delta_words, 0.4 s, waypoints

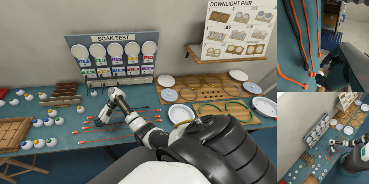R -264 670 314, -83 56 -8, 10 0 -99, 6, tips 15 32 124, 16 63 124, 7 43 73, -10 40 65, -21 39 59. Base. Head -36 50. Camera 717, 0 77 64, 100 0 0

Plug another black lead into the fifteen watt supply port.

R down 38 tipaway 0 close 3t500503499i500496500m500500499r500500499l500500500 B500500500
